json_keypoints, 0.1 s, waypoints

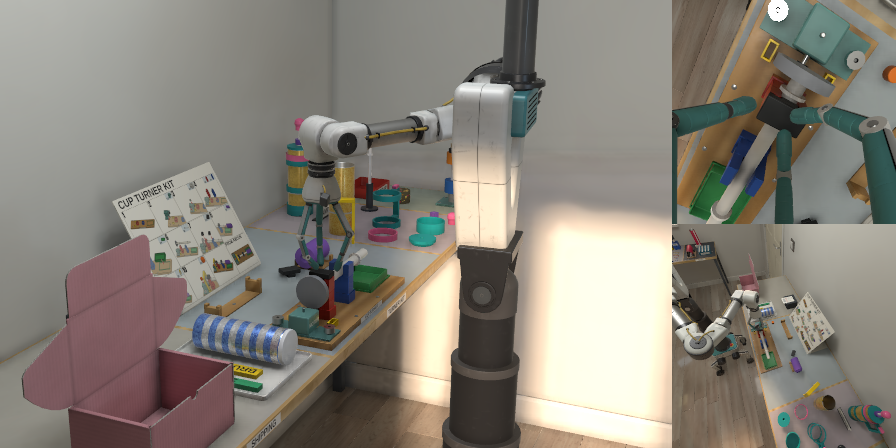R 431 -336 143, 0 0 -100, 100 -9 0, 30, tips 0 -37 201, 12 7 200, -11 7 199. Base. Camera -260 1599 869, 31 -90 -30, -95 -32 0
{"arm": {"points": [430.9, -335.3, 263.0, 406.4, -333.5, 142.9, 455.9, -338.1, 143.1], "thumb": [0.0, -36.9, 201.0], "index": [11.7, 6.8, 199.6], "middle": [-11.5, 6.8, 199.5]}, "base": [0.0, 0.0, 0.000]}

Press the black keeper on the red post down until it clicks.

{"arm": {"points": [431.3, -335.7, 262.8, 411.5, -334.3, 142.7, 451.5, -338.0, 142.8], "thumb": [0.0, -22.0, 200.7], "index": [11.4, 6.6, 199.5], "middle": [-11.5, 6.7, 199.4]}, "base": [0.0, 0.7, 0.000]}
